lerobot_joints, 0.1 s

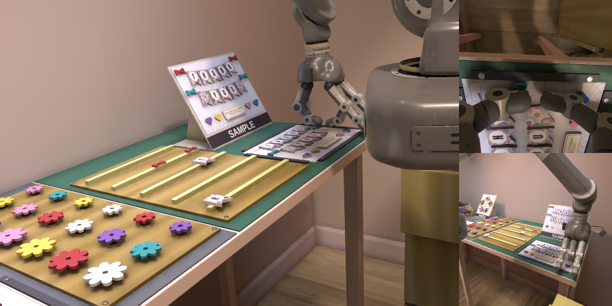R joints 30 52 -46 104 32 56 86, 279 -485 6, -5 1 -100, -94 33 5, 9, tips 0 -17 157, 30 125 157, 0 15 161, -30 119 162. Torso joints 715. Camera 151 700 321, 29 -91 -30, -96 -28 -9
{"j1.pos": 29.5, "j2.pos": 51.9, "j3.pos": -46.3, "j4.pos": 104.0, "j5.pos": 31.7, "j6.pos": 55.6, "j7.pos": 85.7, "grip.pos": 6, "thumb_x.pos": 0.0, "thumb_y.pos": -17.1, "thumb_z.pos": 157.3, "index_x.pos": 30.3, "index_y.pos": 124.5, "index_z.pos": 157.2, "middle_x.pos": 0.0, "middle_y.pos": 15.5, "middle_z.pos": 160.6, "ring_x.pos": -30.3, "ring_y.pos": 119.2, "ring_z.pos": 161.8, "t1.pos": 715.1}

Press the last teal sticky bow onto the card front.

{"j1.pos": 27.7, "j2.pos": 50.2, "j3.pos": -47.8, "j4.pos": 104.7, "j5.pos": 29.7, "j6.pos": 57.2, "j7.pos": 86.7, "grip.pos": 11, "thumb_x.pos": 0.0, "thumb_y.pos": -22.3, "thumb_z.pos": 160.1, "index_x.pos": 30.3, "index_y.pos": 124.4, "index_z.pos": 157.3, "middle_x.pos": 0.0, "middle_y.pos": 17.5, "middle_z.pos": 159.6, "ring_x.pos": -30.3, "ring_y.pos": 122.2, "ring_z.pos": 158.8, "t1.pos": 715.0}
